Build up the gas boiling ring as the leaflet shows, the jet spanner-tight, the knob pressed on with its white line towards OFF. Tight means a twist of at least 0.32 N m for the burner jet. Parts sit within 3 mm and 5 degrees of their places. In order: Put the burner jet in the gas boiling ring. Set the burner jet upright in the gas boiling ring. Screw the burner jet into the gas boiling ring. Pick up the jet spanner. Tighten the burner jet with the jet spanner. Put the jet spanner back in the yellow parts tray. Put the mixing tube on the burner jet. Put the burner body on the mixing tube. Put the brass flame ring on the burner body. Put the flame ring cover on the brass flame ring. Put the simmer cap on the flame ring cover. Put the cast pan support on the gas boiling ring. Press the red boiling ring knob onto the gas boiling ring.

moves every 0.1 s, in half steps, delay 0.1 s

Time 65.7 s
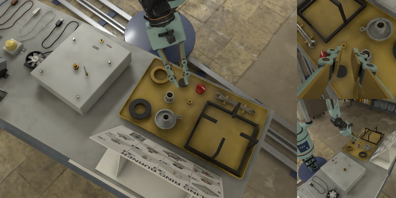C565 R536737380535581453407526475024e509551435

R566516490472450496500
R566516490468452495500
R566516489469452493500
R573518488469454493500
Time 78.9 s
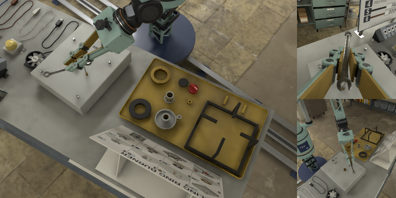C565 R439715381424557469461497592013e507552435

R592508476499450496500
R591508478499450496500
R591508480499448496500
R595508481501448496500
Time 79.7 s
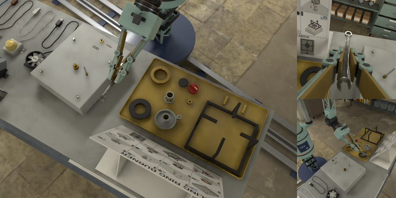C565 R478718372461558428411497546013e511551435

R595506489499446496500
R592506490499446494500
R594506493499446494500
R594508495501446494500
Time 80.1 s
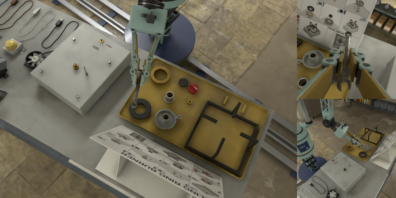C565 R498719370488558419401497513013e508552435

R595508495501446496500
R593506497501446496500
R595506499499446494500
R594506501501446494500
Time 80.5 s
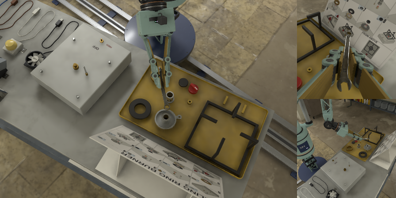C565 R518720368517559421403497478013e504553434

R594506501501446496500
R591506505501446496500
R591506506501448496500
R592506509501448496500
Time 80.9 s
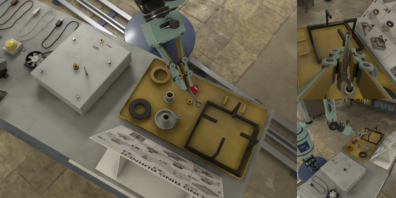C565 R538722369544559432417498445013e502554433

R596506512501450496500
R599508515501454496500
R604512513501462496500
R590518510500474498500
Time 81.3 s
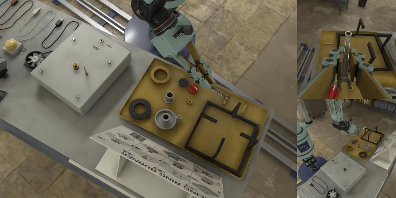C565 R559723371565558451440500420013e506557430

R573526504500486498500
R551526501500494498500
R533524499
R521522499
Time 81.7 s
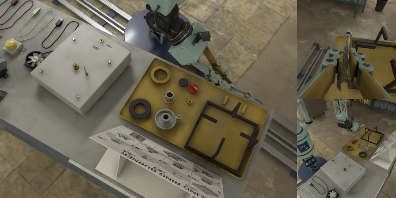C565 R575728372571558461451501413013e516562425

R519524498
R519526496
R517526496
R513526495
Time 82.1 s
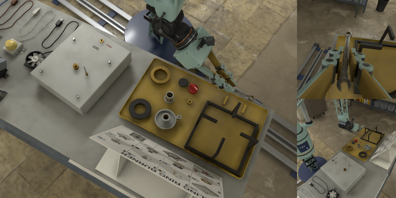C565 R580733372571558461451501413013e520567421

R512528494
R510528494
R511530496
R511530496
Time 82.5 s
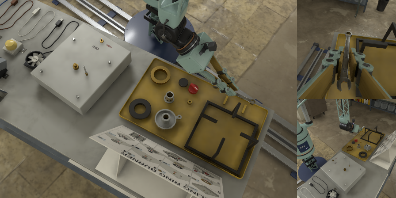C565 R582739371571558461451501413013e522573417

R510530494
R510528494
R510530494
R510528494
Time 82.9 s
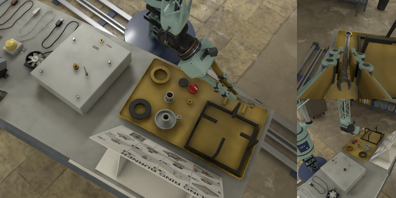C565 R585745370571558461451501413013e524579413

R510528494
R512528494
R510528494
R509526496
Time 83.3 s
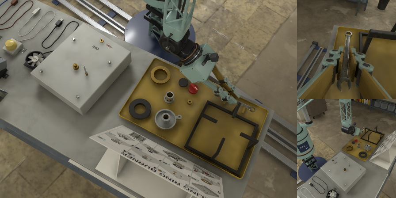C565 R587752368571558461451501413013e526585409

R507522497
R504512499
hold
hold
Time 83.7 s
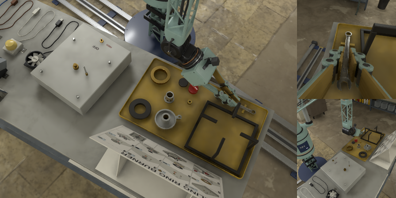C565 R588756367571558460451501413013e528589407

hold
R500502500500500500512
hold
hold
hold
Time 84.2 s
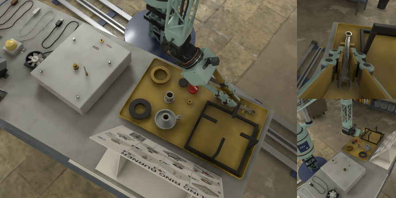C565 R588756367571558460451500413021e528589407

hold
hold
R493490503
R484478507500500500529
R464464512500502500500
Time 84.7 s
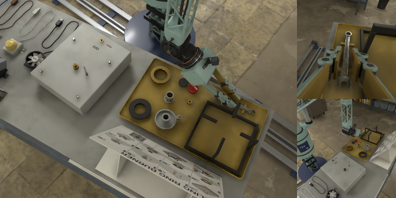C565 R587755368571558460451500413025e527589407

R445458516500506500500
R431466515502524500500
R428478510502542500500
R428486508502552500500
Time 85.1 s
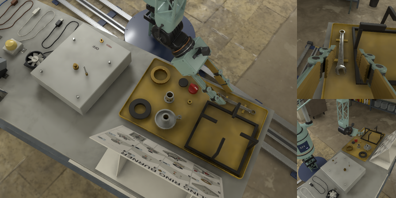C565 R575747371566558452441501419054e520581411

R427488504502554502500
R428490502502556502500
R430490500501558504500
R428490500501558504500
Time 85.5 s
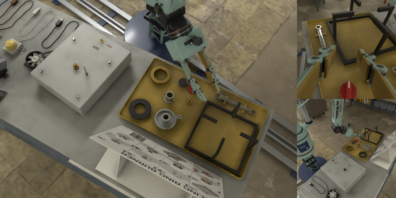C565 R560745372544559433415502447054e522578413

R428488500501560504500
R427488504501560504500
R430488511501560506500
R429488514501560506500
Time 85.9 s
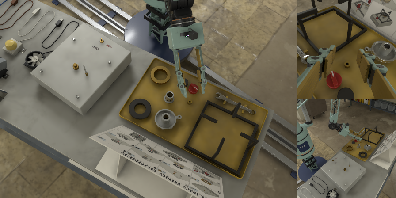C565 R545742373515561422401503483054e533575415

R430492519501558506500
R432502517501542506500
R440514511501524506500
R459524501
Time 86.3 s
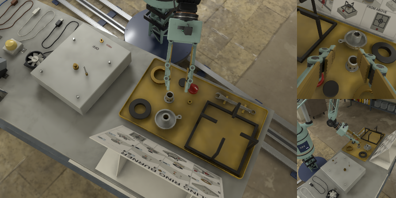C565 R530741377490562422401502514054e543573418

R485524494499506504500
R495518493
hold
hold
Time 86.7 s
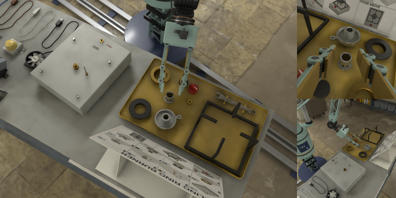C565 R527746376486562422402500518054e542578414

R502498500
hold
hold
hold
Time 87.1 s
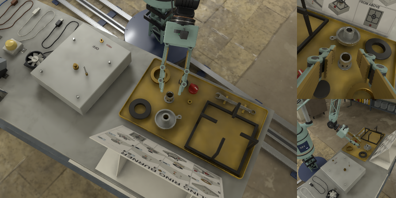C565 R527745376486562422402500518054e543578414

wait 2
R499510496
R498522489
R497532485
R497534487
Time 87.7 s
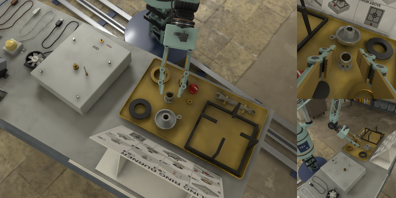C565 R526748374486562422402500518054e543580413

R496530491
R497524493
hold
R500504500
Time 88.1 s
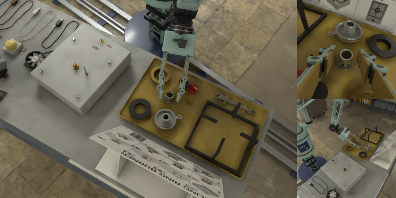C565 R526754372486561422402500518054e542587409

hold
R500500500500500500460
R500500500500500500460
R500500500500500500460
R500500500500500500460
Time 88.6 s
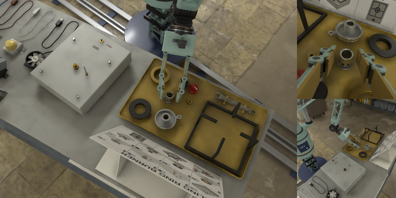C565 R526754372486561422402500518045e542588409

R500500500500500500469
hold
hold
hold
R500486502
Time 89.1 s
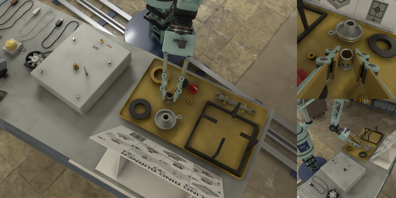C565 R526754372486561422402500518030e542588409

R495470503
R474452506
R450444505
R424442501
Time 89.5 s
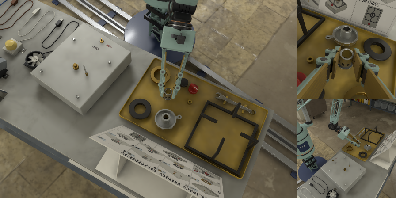C565 R522747373485561422402500519030e540582412

R407446501
R397450503
R398450505
R397452509
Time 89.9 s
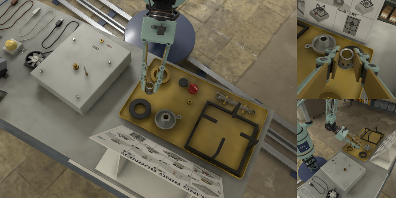C565 R503736374486562423402500518030e517568420

R398454514
R399454520
R399452522
R400452524
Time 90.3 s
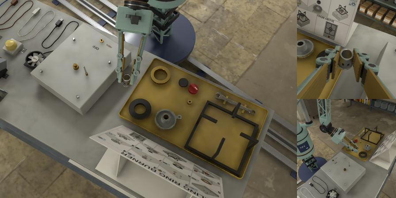C565 R482726377486562422402500518030e494557432

R399456528
R401458531
R400458533
R401462539
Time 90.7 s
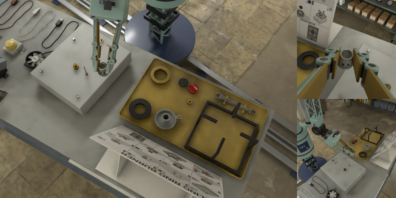C565 R460717383486562422402500518030e475547448

R402468543
R408482545500502500500
R418498543
R437522533
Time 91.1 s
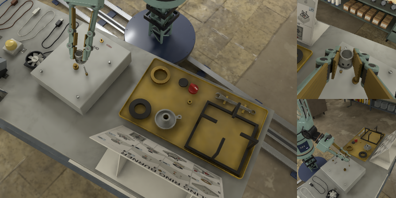C565 R440711392486562422402500518030e460541465

R460540522
R479552510
R491556504
R498548502
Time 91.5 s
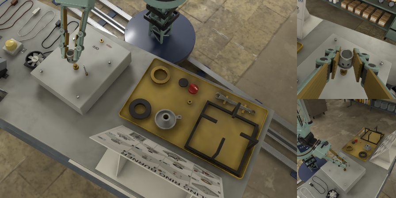C565 R433720396486561422402500518030e448548465

R500536500
R502518502
hold
R500502500
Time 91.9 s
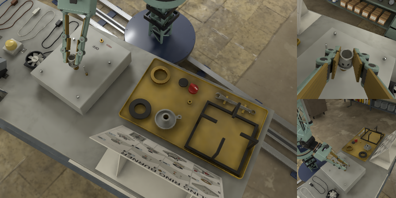C565 R432726397485561422402500519030e443556460

hold
hold
hold
hold
hold
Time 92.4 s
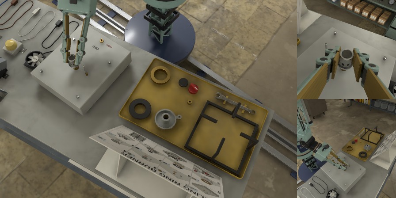C565 R432726397485562423402500519030e443556460

hold
R502506500
R502512500500498500500
R502518498
R500522500
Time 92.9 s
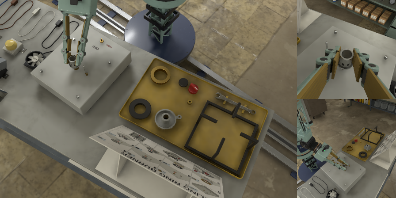C565 R433728397486562423402500518030e442557459

R500522500
R500522500
R500518500
R500514500
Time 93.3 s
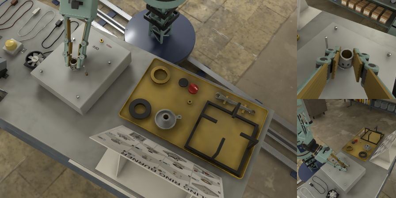C565 R433733396486562422402500518030e439562456

hold
hold
hold
R500502500500500500515
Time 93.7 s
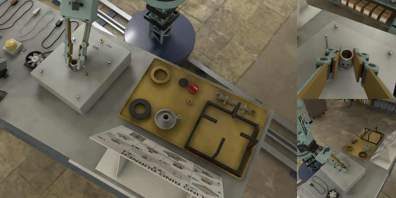C565 R433734397486562422402500518030e438564455

hold
hold
hold
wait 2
R501486506
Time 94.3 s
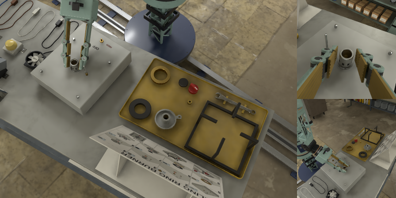C565 R433734397486562422402500518045e438564454

R501470513
R508446518
R517432514500500500511
R541432493
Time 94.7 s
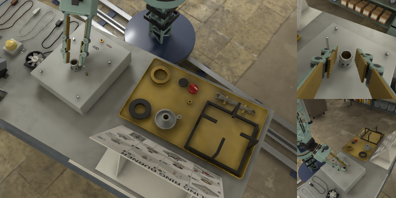C565 R433728399486561422402500518045e441558459

R563442465500498500500
R581462441500496500500
R588476436498496500500
R595494436498494500500
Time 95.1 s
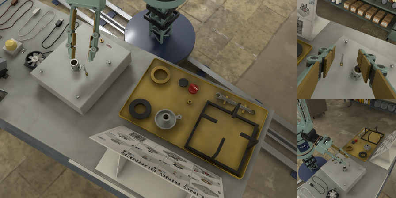C565 R445716393487561422401500517056e458546460

R598508440498494502500
R600518449496494501500
R603528454496494499500
R602532458496492499500
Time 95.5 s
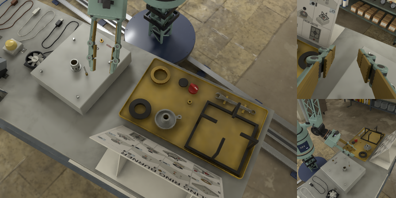C565 R466717381489561421401500513056e475547448

R604536460496492501500
R602538460496494501500
R600538457496494499500
R599538455498494500500
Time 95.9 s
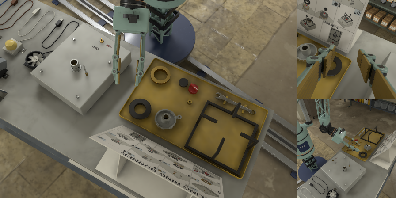C565 R488724372492559420400500509056e492556433

R597540454498494500500
R593540452498494500500
R586540448
R571540449
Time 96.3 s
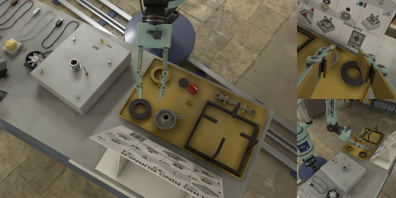C565 R508733362495558419400500505056e511566422

R551542456500498500500
R524538467
R508528475
R499514485
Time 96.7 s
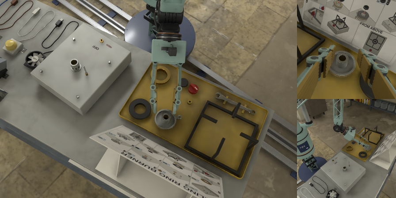C565 R519741352496558418400500505056e523575415

hold
hold
hold
hold
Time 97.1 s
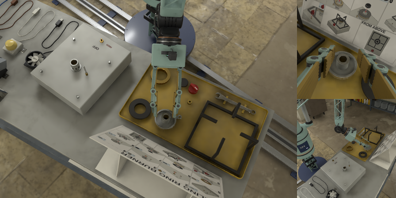C565 R519743350497558418400500504056e522576414

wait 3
R502506498
R505512495504498499500
R508520492
R506520491504500501500
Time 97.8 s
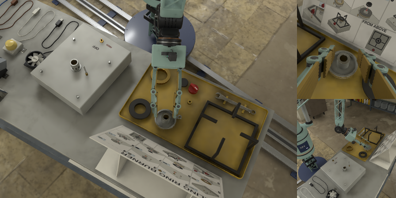C565 R520745350497559419400500504056e522577414

R506522493504500501500
R501516496
R498508498
hold
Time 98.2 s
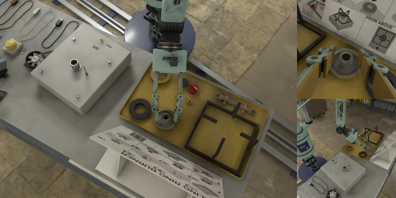C565 R521749349497560420400500503056e523580412

hold
R500500500500500500460
R500500500500500500460
R500500500500500500460
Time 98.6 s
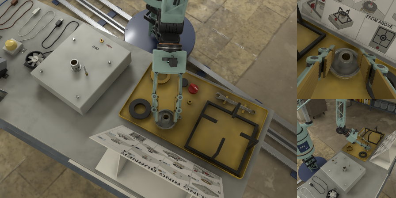C565 R521749348497560420400500503056e523580412

R500500500500500500460
R500500500500500500464
hold
hold
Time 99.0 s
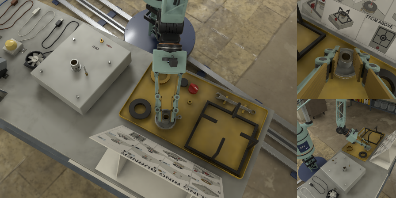C565 R521749348497560420400500503032e523580412

hold
R499488504
R494472507
R478454517
R456444529500502500500
R433444540500508498500
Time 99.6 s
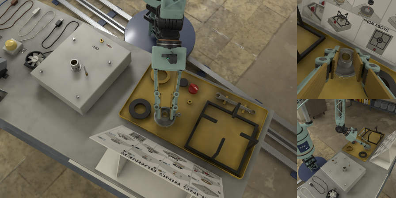C565 R519744350497560420400499504032e522575415

R418450545500516498500
R410454545500526500500
R409456547500532502500
R409456549500534502500
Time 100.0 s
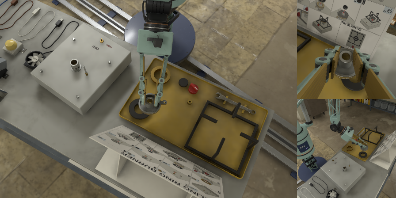C565 R503733359490561421401501513032e511563424

R407456548499536504500
R407456548499536504500
R409456549501536504500
R409458549502536502500
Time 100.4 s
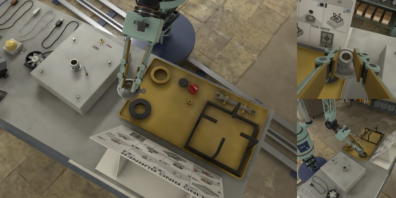C565 R484724370473560425406501535032e507554432

R409458549502536502500
R405460548500536502500
R406462550500536502500
R404464552501536504500
